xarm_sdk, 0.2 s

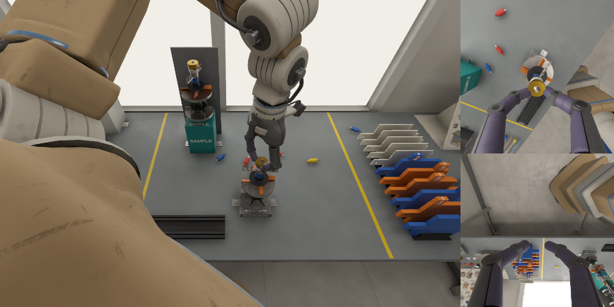R 351 -299 312, 18 18 -97, -71 70 0, 24, tips 0 -21 146, 0 20 147. L 324 244 207, -1 1 -100, -19 -98 0, 18, tips 0 17 145, 0 -17 146. Base. Head 48 50. Camera 65 56 609, 43 48 -77, 74 -67 0
right.set_servo_cartesian([351.3, -298.8, 312.1, -179.8, 14.8, -134.6])
right.set_gripper_position(164)
right.move_thumb(0.0, -20.8, 145.8)
right.move_index(0.0, 20.1, 146.7)
left.set_servo_cartesian([323.7, 244.4, 207.5, -179.8, 0.9, -11.0])
left.set_gripper_position(122)
left.move_thumb(0.0, 17.5, 145.3)
left.move_index(0.0, -17.2, 145.7)
base.move(0.0, 0.0, 0.0)
head.move(48.0, 50.0)

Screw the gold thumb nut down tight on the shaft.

right.set_servo_cartesian([351.5, -298.7, 312.1, -179.9, 14.7, -134.6])
right.move_thumb(0.0, -21.5, 145.8)
right.move_index(0.0, 20.2, 146.6)
left.set_servo_cartesian([329.8, 243.4, 208.6, -179.8, 0.1, -11.6])
left.set_gripper_position(23)
left.move_thumb(0.0, 2.0, 138.3)
left.move_index(0.0, 5.3, 134.7)
base.move(-0.1, 0.0, 0.0)
